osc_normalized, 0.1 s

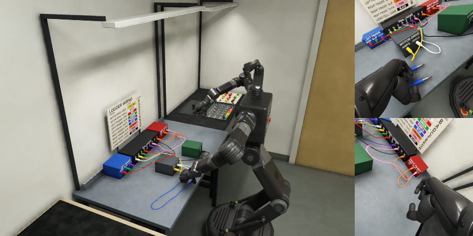R 438 -245 999, 0 0 -100, 94 34 0, 17, tips 17 24 106, 17 69 108, 6 43 74, -10 40 66, -22 39 60. L 291 364 839, -9 -30 -95, -96 26 0, 17, tips 16 -25 106, 17 -69 107, 6 -44 75, -10 -40 66, -22 -39 60. Base. Camera -203 1691 1947, 36 -83 -43, -92 -39 -1

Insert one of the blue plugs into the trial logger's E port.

[0.000, 0.000, 0.000, 0.000, 0.000, 0.000, 0.64, 0.000, 0.000, 0.000, 0.000, 0.000, 0.000, 0.000, 0.000, 0.000, 0.000, 0.000, 0.000, 0.000, 0.000, 0.000, -0.001, -0.004, -0.032, 0.000, 0.000, 0.000, 0.65, 0.000, 0.000, 0.000, 0.000, 0.000, 0.000, 0.000, 0.000, 0.000, 0.000, 0.000, 0.000, 0.000, 0.000, 0.000, 0.000, 0.000, 0.000]
